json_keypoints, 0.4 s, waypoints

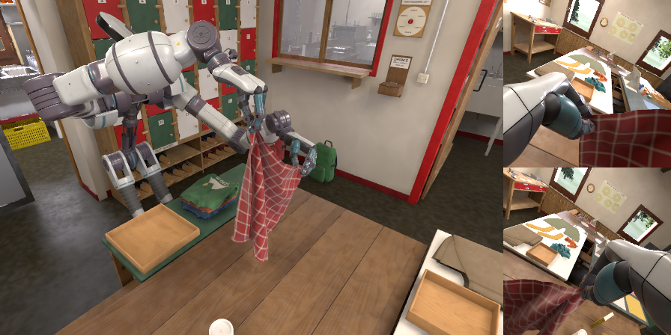R 920 -107 614, 20 0 -98, 98 0 20, 0, tips 19 51 153, 30 62 155, 6 62 154. L 949 131 373, 40 -72 -57, -87 -48 0, 0, tips 21 -47 154, 30 -64 155, 6 -60 154. Base. Camera 1380 -661 902, -56 66 -51, 76 65 2
{"right": {"points": [895.8, -107.4, 731.5, 910.2, -107.1, 611.9, 929.8, -107.2, 615.9], "thumb": [18.9, 51.1, 153.1], "index": [29.5, 62.3, 154.8], "middle": [6.1, 61.7, 154.1]}, "left": {"points": [901.4, 217.5, 441.2, 940.6, 126.0, 373.4, 958.0, 135.7, 373.4], "thumb": [21.4, -47.3, 154.0], "index": [30.3, -63.9, 155.3], "middle": [5.5, -59.7, 154.1]}, "base": [0.0, 0.0, 0.000]}

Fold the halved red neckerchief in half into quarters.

{"right": {"points": [901.8, -121.1, 712.5, 915.9, -121.4, 592.9, 935.5, -121.4, 596.9], "thumb": [23.2, 67.8, 147.2], "index": [29.1, 50.2, 149.6], "middle": [6.5, 57.1, 151.6]}, "left": {"points": [909.2, 226.1, 486.1, 941.0, 148.3, 399.9, 959.1, 156.8, 401.2], "thumb": [23.4, -65.8, 147.9], "index": [29.1, -50.7, 150.2], "middle": [5.8, -55.9, 152.1]}, "base": [0.1, 0.0, 0.000]}
